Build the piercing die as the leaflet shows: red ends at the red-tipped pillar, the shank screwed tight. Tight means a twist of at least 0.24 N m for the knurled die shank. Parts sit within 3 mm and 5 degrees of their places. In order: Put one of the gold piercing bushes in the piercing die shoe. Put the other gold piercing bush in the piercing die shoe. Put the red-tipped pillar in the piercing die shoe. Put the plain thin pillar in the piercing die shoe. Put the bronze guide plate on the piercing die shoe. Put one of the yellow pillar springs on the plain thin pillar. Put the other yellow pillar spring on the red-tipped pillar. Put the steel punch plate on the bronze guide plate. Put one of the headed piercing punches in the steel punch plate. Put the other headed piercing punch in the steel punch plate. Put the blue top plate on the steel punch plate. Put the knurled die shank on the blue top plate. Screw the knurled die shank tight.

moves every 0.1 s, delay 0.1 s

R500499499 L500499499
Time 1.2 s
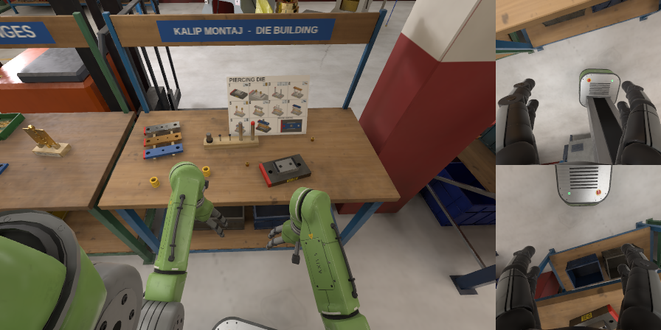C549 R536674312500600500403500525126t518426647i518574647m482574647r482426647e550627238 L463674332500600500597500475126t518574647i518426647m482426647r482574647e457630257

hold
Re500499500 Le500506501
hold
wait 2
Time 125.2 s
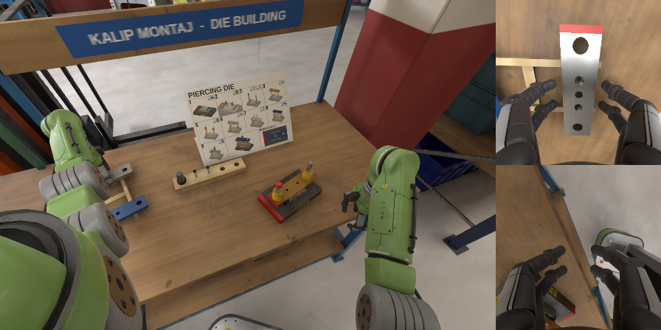C549 R584659330500600500502500400037t518474646i518527646m482527647r482473647e561612258 L365669377500600500443501582067t518542646i518458647m482458646r482542646e411598315

hold
hold
hold
Lt500497500i500503500m500503500r500497500
Lt500495500i500505500m500505500r500495500
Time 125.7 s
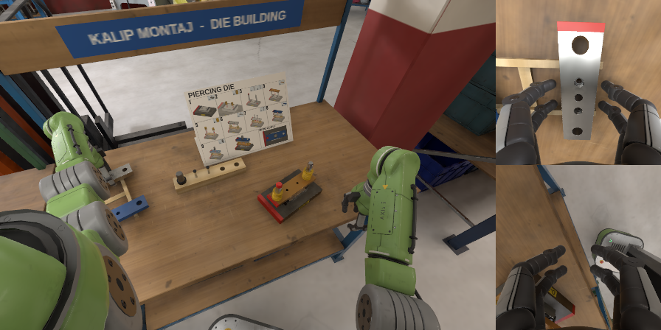C549 R584659330500600500502500400037t518474646i518527646m482527647r482473647e561612258 L365671377500600500443500582067t518542646i518458647m482458646r482542646e411598315

hold
Lt500495500i500505500m500505500r500495500
Lt500495500i500505500m500505500r500495500
Lt500495500i500505500m500505500r500495500
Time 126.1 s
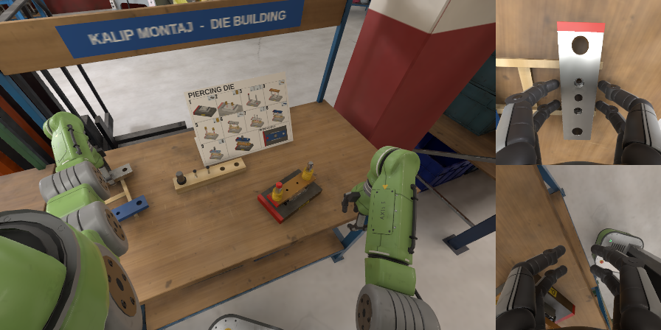C549 R584659330500600500502500400037t518474646i518527646m482527647r482473647e561612258 L365671377500600500443500582056t518536646i518464647m482463646r482536646e411598315

Lt500495500i500505500m500505500r500495500
Lt500500501i500505500m500505500r500495500
Lt500501500i500501500m500501500r500500501
Lt500490498i500515497m500514497r500486497
Lt500478493i500529490m500528491r500471490
Lt500471490i500540483m500539484r500459483
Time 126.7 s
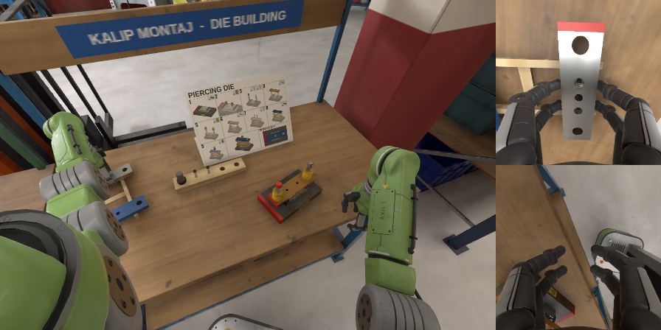C549 R584659330500600500502500400037t518474646i518527646m482527647r482473647e561612258 L365671377500600500443500582047t518532647i518469647m482469646r482532647e411598315

L501496498
L502488498r500461484
L503478498
L507462499
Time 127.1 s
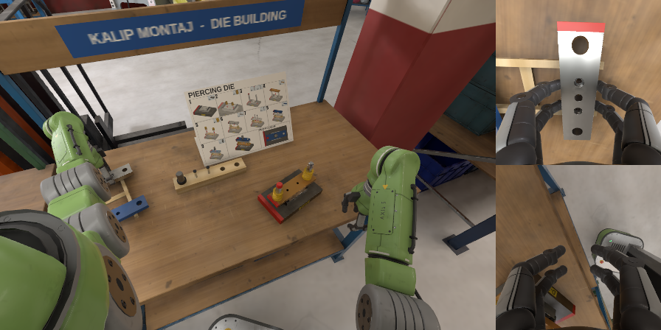C549 R584659330500600500502500400037t518474646i518527646m482527647r482473647e562612257 L366670376501600499443501582045t518531646i518470646m482469646r482531646e411599314

L515451498
L529446496
L541453495500499500500
L549467495
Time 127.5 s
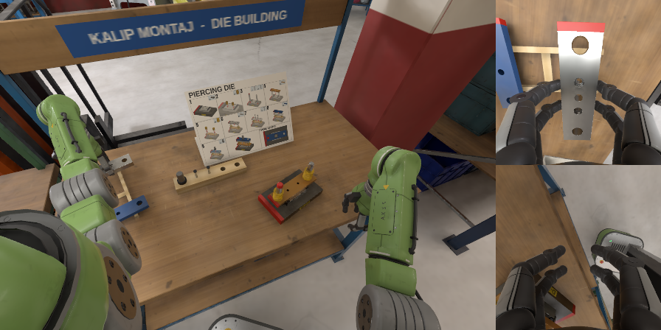C549 R585659329500600500502500400037t518474646i518527647m482527647r482473647e562612257 L374654375500600500443500582045t518531646i518470646m482469646r482531646e416601312

L554480495
L556486495
L556487495
L556487494
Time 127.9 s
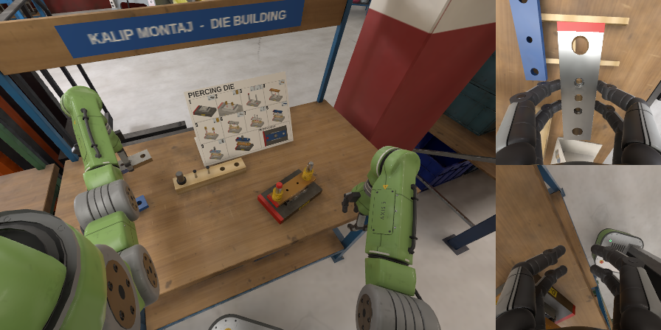C549 R584659329500600500502500400037t518474646i518527646m482527647r482473647e562612257 L395648373500600500442500581045t518531646i518470646m482469646r482531646e428604307

L556486494
L556486494
L557487495500499499500
L557487495
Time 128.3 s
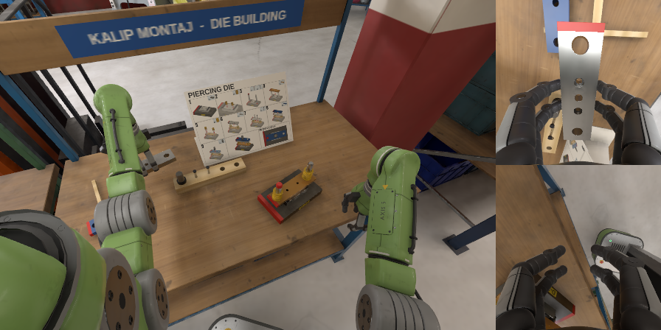C549 R584659330500600500502500400037t518474646i518527647m482527647r482473647e561612257 L417645371500600500442500581045t518531646i518470646m482469646r482531646e440605302

L557487495
L556487494
L556487494
L556486494
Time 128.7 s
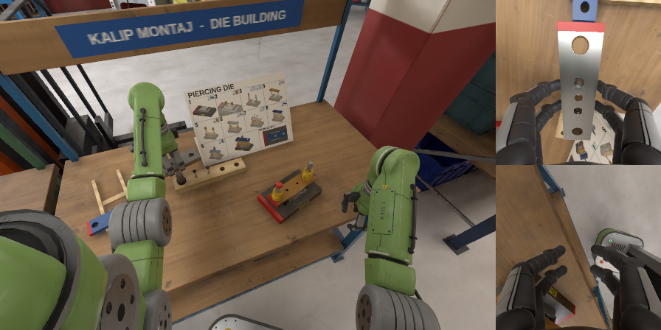C549 R584659330500600500502500400037t518474646i518527647m482527647r482473647e561612257 L440642370500600500441500581045t518531646i518470646m482469646r482531646e449603297

L557487494
L557487494
L557487494500499500500
L556486495e520493501
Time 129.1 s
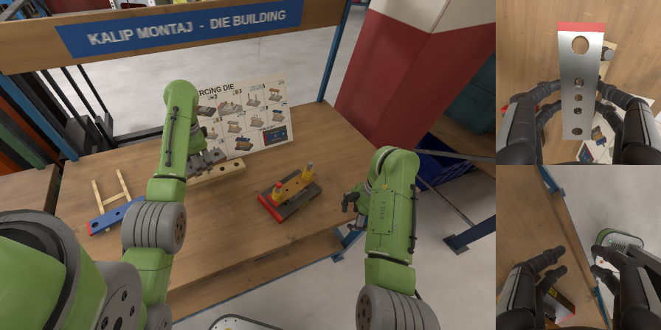C549 R584659330500600500502500400037t518474646i518527647m482527647r482473647e561612257 L463639368500600500441500581045t518531646i518470646m482469646r482531646e458600294

L556487494
L555487494500500499500
L555487494
L555487494
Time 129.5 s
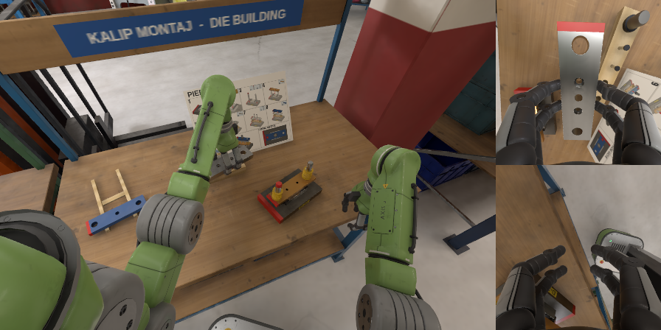C549 R584658330500600500502500400037t518474646i518527647m482527647r482473647e561611257 L486635366499600500440500580045t518531646i518470646m482469646r482531646e466596294

L555488493
L555488493
L554488493
L554487494501499499500
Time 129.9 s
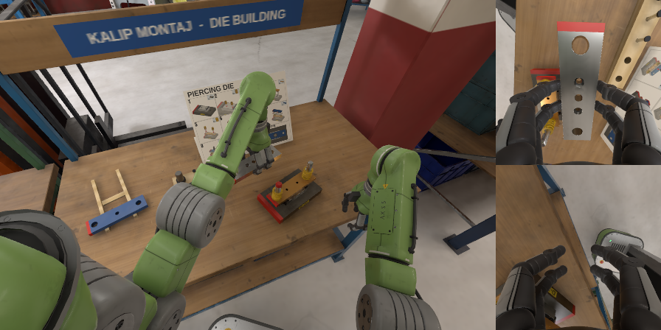C549 R584658330500600500502500400037t518474646i518527647m482527647r482473647e561611257 L509632364499600499440500580045t518531646i518470646m482469646r482531646e475591296

L554487494
L553488494
L549490494
L537498495
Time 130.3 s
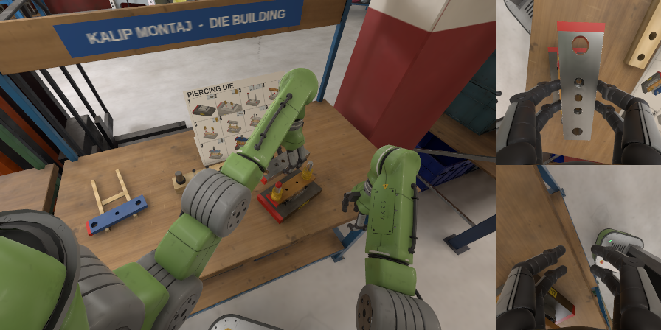C549 R584658329500600500502500400037t518474646i518527647m482527647r482473647e560611257 L531630362499600500440500580045t518531646i518470646m482469646r482531646e487586300

L523507496
L509510498
L501507499
L497502499
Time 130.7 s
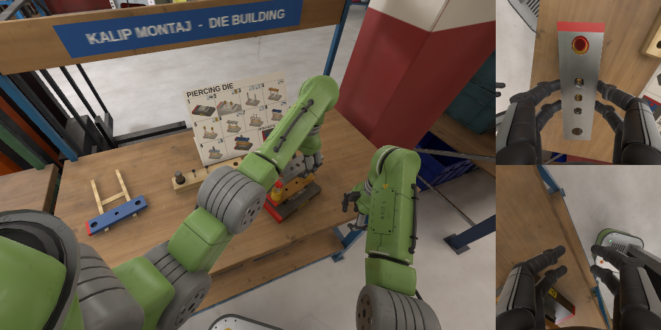C549 R583658329500600500502500400037t518474646i518527646m482527647r482473647e560611257 L540634361500600500440500580045t518531646i518470646m482469646r482531646e493586301

hold
hold
Le503504505
Le503504505
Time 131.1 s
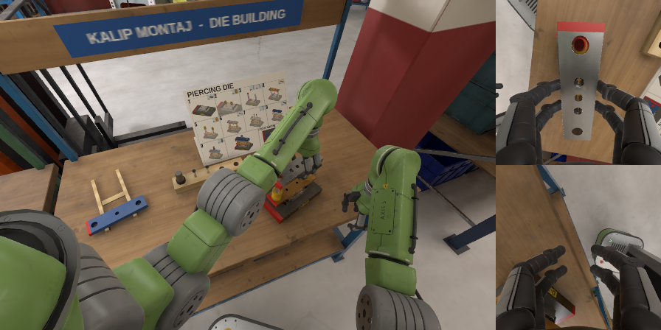C549 R584658329500600500502500400037t518474646i518527647m482527647r482473647e560611257 L540635361500600500440500580045t518531646i518470646m482469646r482531646e493588301

hold
hold
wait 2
L498494498
L497494498
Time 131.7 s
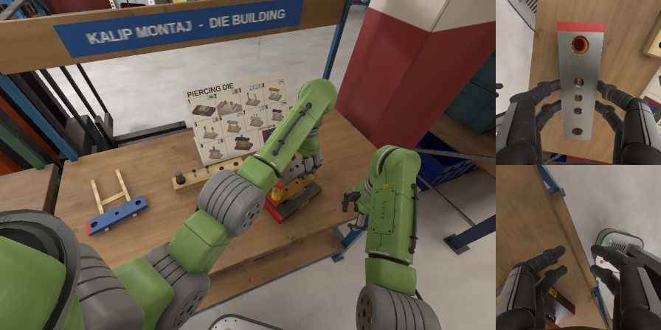C549 R584658329500600500502500400037t518474646i518527646m482527647r482473647e560611257 L540635361500600500440500580045t518531646i518470646m482469646r482531646e493589301

L497494498
hold
hold
hold
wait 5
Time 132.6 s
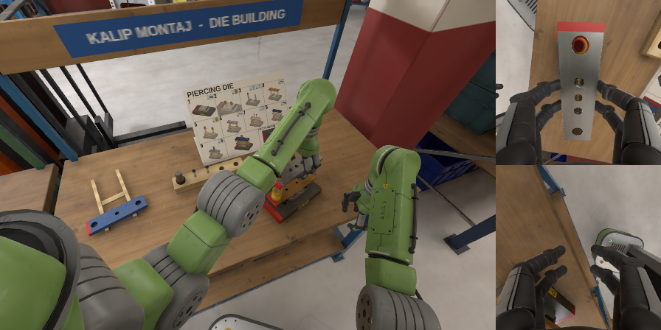C549 R583658329500600500502500400037t518474646i518527647m482527647r482473647e560611257 L540635361500600500440500580045t518531646i518470646m482469646r482531646e493589301

L498498498
L499502497
L499503497
L499501497
L499499498
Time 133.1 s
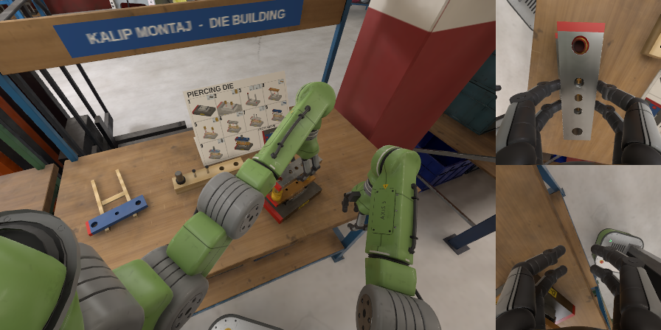C549 R584658329500600500502500400037t518474646i518527647m482527647r482473647e560611257 L540637361500600500440500580045t518531646i518470646m482469646r482531646e493591301

L499501498
L499507499
L498518498t500479494i500530489m500530490r500470490
L498520498t500493499i500511498m500511498r500489498
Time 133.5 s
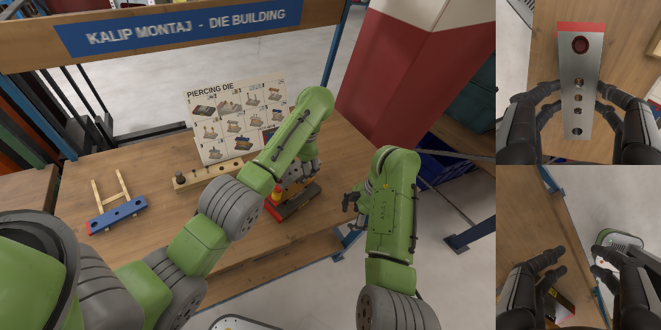C549 R584658330500600500502500400037t518474646i518527646m482527647r482473647e560611257 L540640361500600500440500580045t518531646i518470646m482469646r482531646e493592300

L498516498t500501500i500499500m500499500r500501500
L499505499t500501500i500499500m500499500r500501500
Lt500502500i500499500m500499500r500501500
Lt500502500i500499500m500499500r500501500
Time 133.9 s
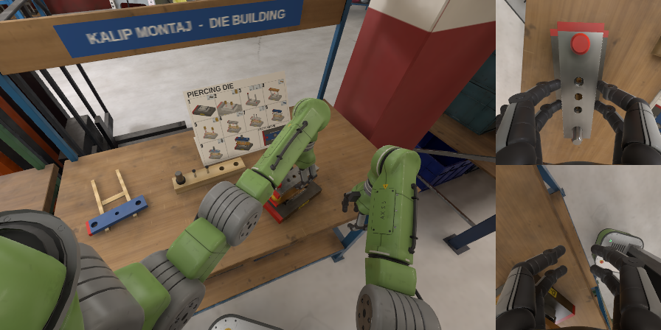C549 R584658330500600500502500400037t518474646i518527646m482527647r482473647e560611257 L540647361500600500440500580050t518533646i518467647m482467646r482533647e492597300

Lt500505500i500494500m500495500r500505500
Lt500508500i500492500m500492500r500508500
Lt500506500
Lt500503500r500504500
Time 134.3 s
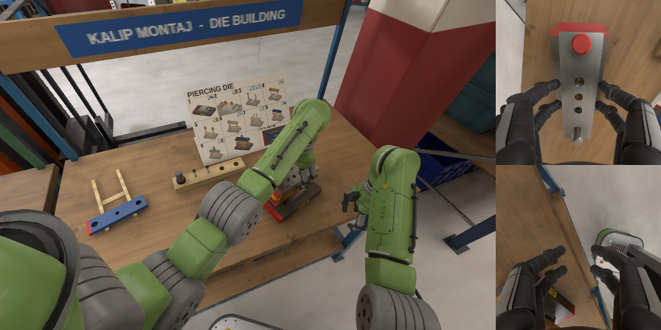C549 R584658330500600500502500400037t518474646i518527646m482527647r482473647e561611258 L540647361500600500440500580059t518538647i518463647m482464646r482537647e492597301

hold
hold
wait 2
L499500500
hold
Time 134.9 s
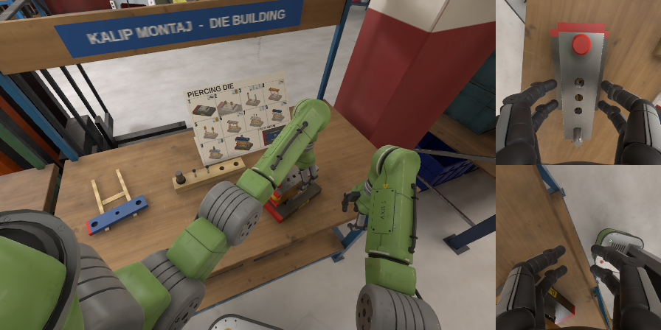C549 R584658330500600500502500400037t518474646i518527647m482527647r482473647e561611258 L540647361500600500440500580065t518541646i518460647m482459646r482541647e492597301

hold
L499499499
hold
L499498499
L499490499500499500500
L497480500
L488469503501496499500
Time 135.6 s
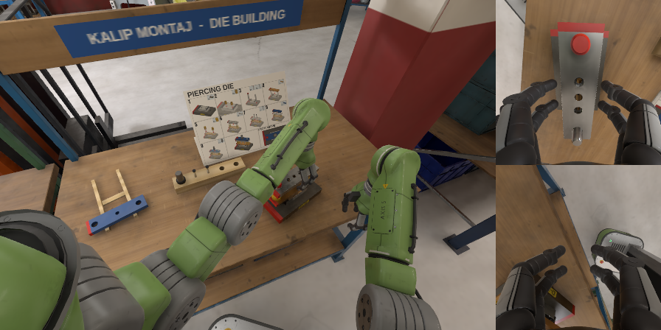C549 R584658330500600500502500400037t518474646i518527647m482527647r482473647e561611258 L540646361500600500439500580065t518541646i518460647m482459646r482541647e493596301

L476466506502493497500t500497500i500503500m500503500r500497500
L461476511502491497500t500491500i500508500m500508500r500492500e478497500
L448490515502491498500t500488500i500512500m500512500r500488500
L443499518502491498500t500488500i500512500m500512500r500488500
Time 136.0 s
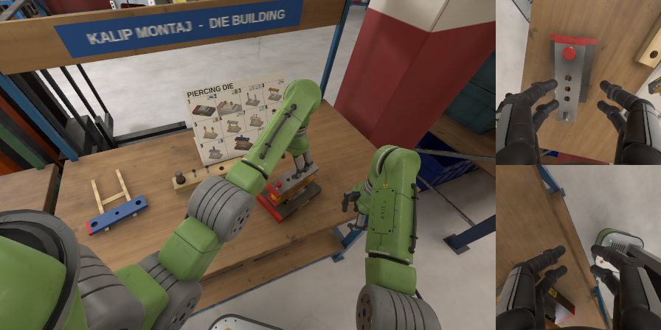C549 R583658330500600500502500400037t518474646i518527646m482527647r482473647e560611258 L531634364503600503433500574060t518538647i518462647m482462646r482539647e487592300

L443502518502492498500t500488500i500512500m500512500r500488500
L443504517502492498500t500496499i500506499m500506499r500494499
L444503517502492498500t500487496i500518494m500518494r500481494
L444502517503492498500t500498500i500503500m500503500r500497500
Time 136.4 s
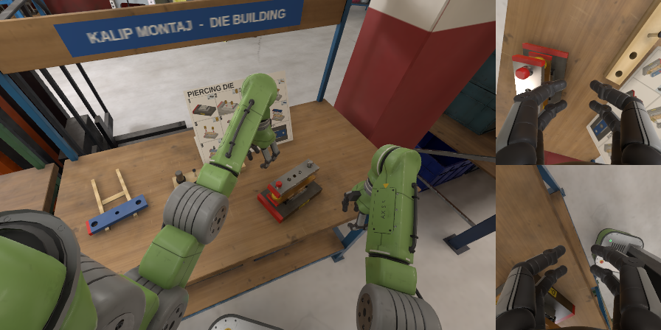C549 R584658330500600500502500400037t518474646i518527647m482527647r482473647e561611258 L508635372506600506424501565033t518524646i518475647m482475646r482525647e475596300

L443502517503492499500t500493499i500509498m500509498r500491498
L444503516503492499500t500504502i500494503m500495503r500506503
L444504516503492499500m500496502
L448511515503491499500
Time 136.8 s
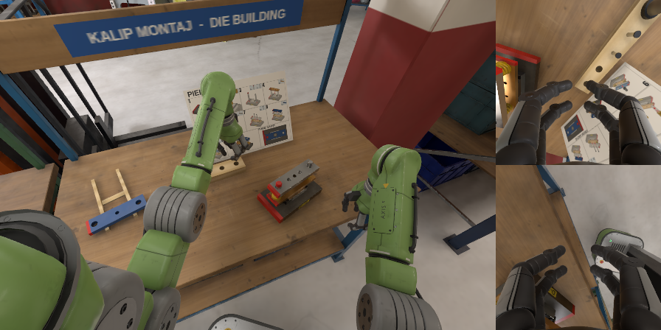C549 R584658330500600500502500400037t518474646i518527646m482527647r482473647e561611258 L485636380508599511417501556019t518518645i518483645m482483645r482517645e465598301

L453518514503491499500
L468525509503492499500
L483527504503494499500
L495523500502496500500
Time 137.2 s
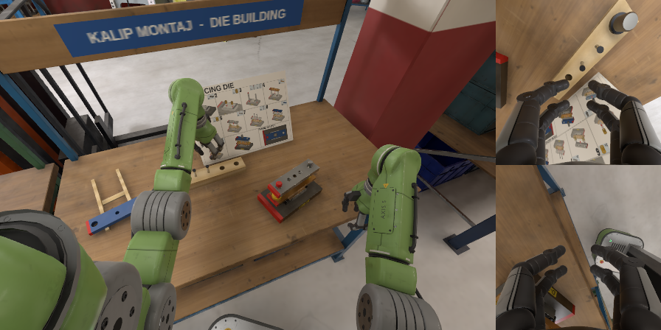C549 R584658330500600500502500400037t518474646i518527646m482527647r482473647e561611258 L466643386509598515411501546028t518522646i518478647m482478647r482522647e458603302

L500514499
L502506498
L501502498
hold
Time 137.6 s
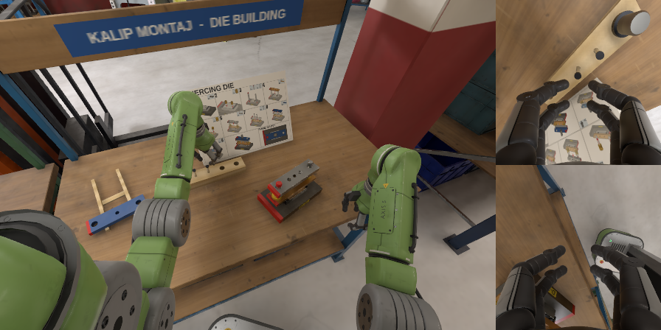C549 R584658330500600500502500400037t518474646i518527646m482527647r482473647e561611258 L465650386509598517410500543028t518522646i518478647m482478647r482522647e457607300

hold
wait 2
L501499499
L501498499
hold
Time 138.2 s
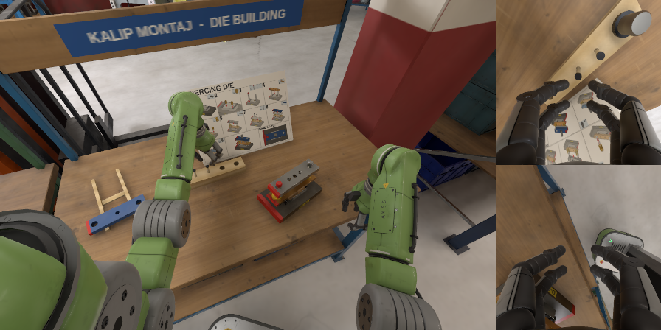C549 R584658330500600500502500400037t518474646i518527646m482527647r482473647e561611258 L465650386508598517410500543028t518522646i518478647m482478647r482522647e457608300

hold
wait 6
L500507499
L500515499
L500518498
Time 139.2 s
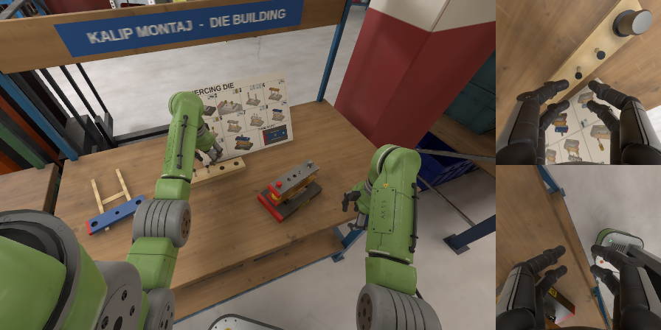C549 R584658330500600500502500400037t518474646i518527647m482527647r482473647e561611258 L465651386509598517410500543028t518522646i518478647m482478647r482522647e457608300

L500514499
L500508499
L500502499501500500500
L500500498
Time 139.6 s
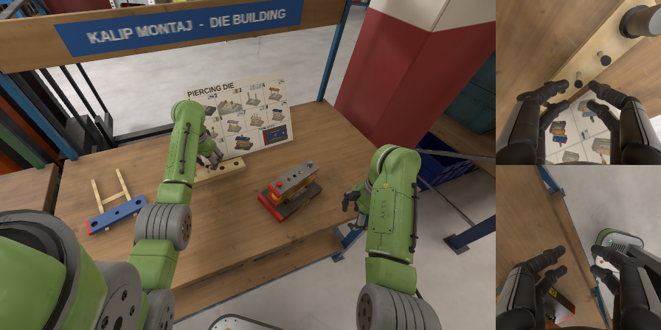C549 R584658330500600500502500400037t518474646i518527647m482527647r482473647e561611258 L465657386509598517410500543028t518522646i518478647m482478647r482522647e457611299

hold
Lt500498500i500503500m500503500r500497500
Lt500496500i500505500m500505500r500494500
Lt500496500i500505500m500505500
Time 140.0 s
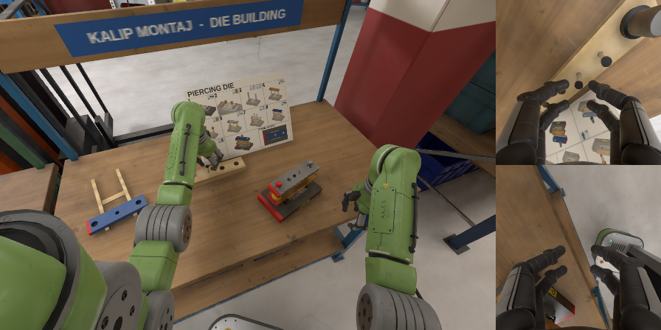C549 R584658330500600500502500400037t518474646i518527646m482527647r482473647e561611258 L465657386508598518410500543026t518521646i518479647m482479647r482521647e457611299

Lt500496500i500505500m500505500r500494500
Lt500496500i500505500m500505500r500494500
Lt500496500i500505500m500505500r500494500
Lt500496501i500505500m500505500r500494500
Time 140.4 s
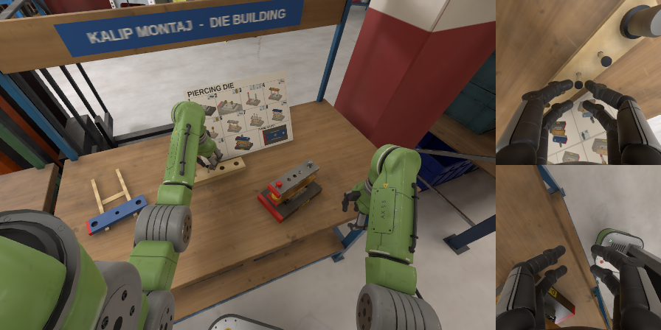C549 R584658330500600500502500400037t518474646i518527647m482527647r482473647e561611258 L465657386508598518410500543015t518516646i518485647m482485647r482514647e457611299

Lt500496501i500505500m500505500r500494500
Lt499500500i500501500m500505500r500494500
Lt500501500m500505500r500494500
Lt500501499m500505500
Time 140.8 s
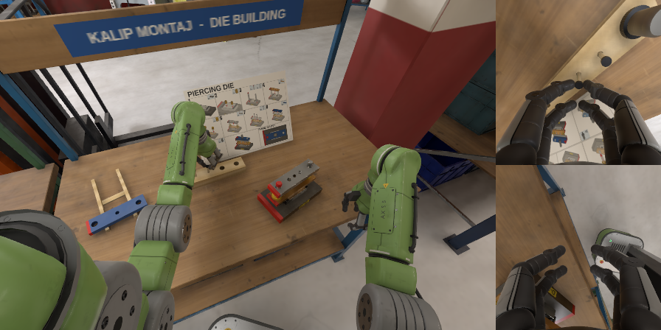C549 R584658330500600500502500400037t518474646i518527647m482527647r482473647e561611258 L465657386508598518410500543011t518514647i518487647m482491647r482507647e457611299

Lt500494498i500506498m500504498r500496498
Lt500490497i500511496m500508496r500491495
Lt500488496i500516494m500512493r500487493
L500498499i500516493
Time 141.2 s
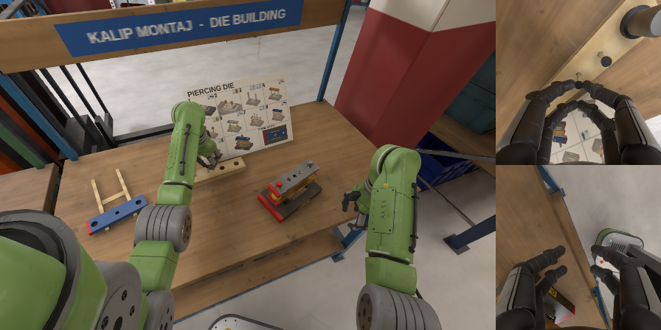C549 R584658330500600500502500400037t518474646i518527647m482527647r482473647e561611258 L465657386508598518410500543008t518512647i518488647m482493646r482505646e457611299

L500490499m500512494r500488494
L500482499
L500475499i500515494
L502472498
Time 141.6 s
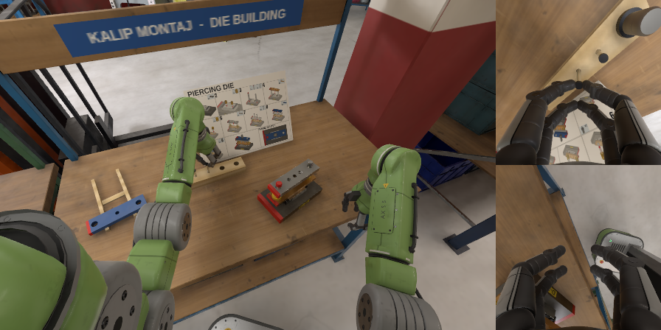C549 R584658330500600500502500400037t518474646i518527646m482527647r482473647e561611258 L465653386509598518410500543008t518512647i518488647m482493646r482505646e457610299

L510470496
L521470492
L534474487
L545480483
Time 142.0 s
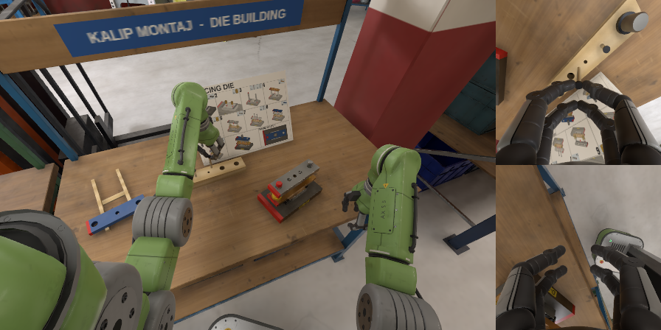C549 R584658330500600500502500400037t518474646i518527646m482527647r482473647e561611258 L471641384508598518410500543008t518512647i518488647m482493646r482505646e459604299

L550483482
L551483481
L551484481
L550484482
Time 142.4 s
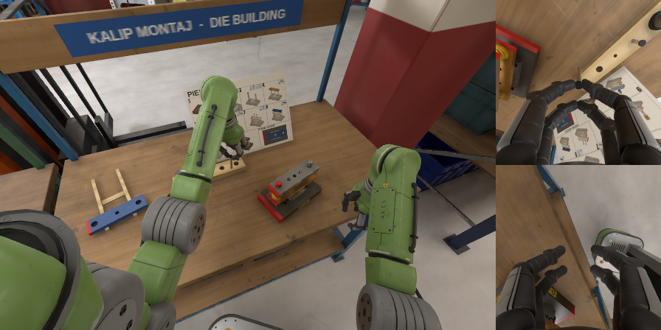C549 R584658330500600500502500400037t518474646i518527646m482527647r482473647e561611258 L491634377508598518410499543008t518512647i518488647m482493646r482505646e466600296

L550484482
L550483482
L550483481
L550483482
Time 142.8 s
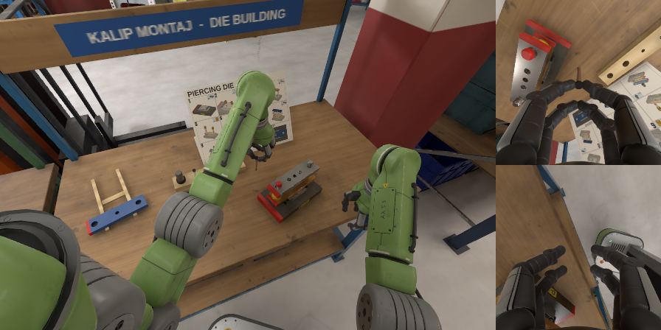C549 R584658330500600500502500400037t518474646i518527646m482527647r482473647e561611258 L512627370508598518410499543008t518512647i518488647m482493646r482505646e475595294

L549484482
L546486483
L536496486
L523507490
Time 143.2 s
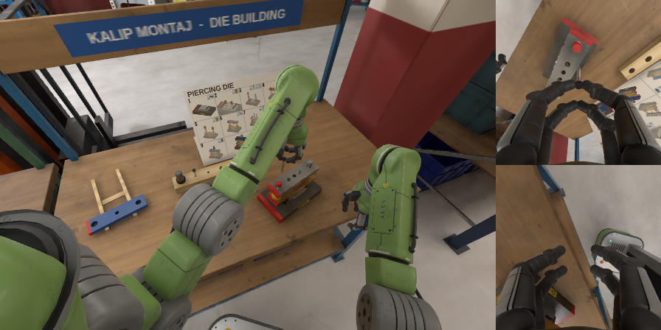C549 R584658330500600500502500400037t518474646i518527646m482527647r482473647e561611258 L532621363508598518410499543008t518512647i518488647m482493646r482505646e484589293

L511513495
L503511498
L499506499
hold
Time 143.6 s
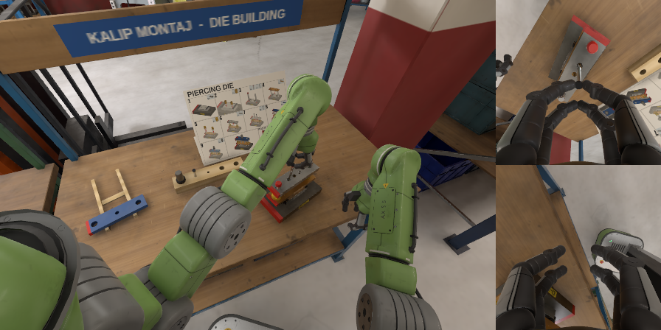C549 R584658330500600500502500400037t518474646i518527647m482527647r482473647e561611258 L537626361508598518410500543008t518512647i518488647m482493646r482505646e487590293

L498499499
hold
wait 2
L498500499
hold
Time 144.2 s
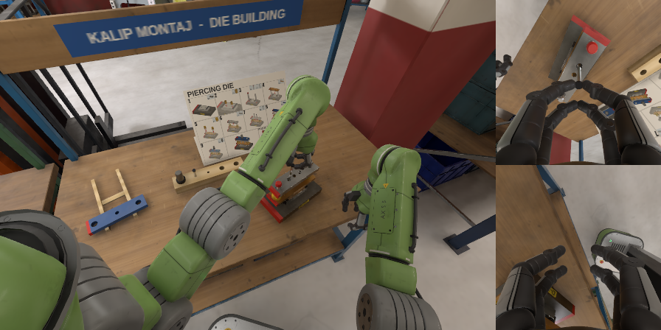C549 R584658330500600500502500400037t518474646i518527646m482527647r482473647e561611258 L537626361508598518410500543008t518512647i518488647m482493646r482505646e486591293

hold
hold
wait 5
L499502499
L499505500
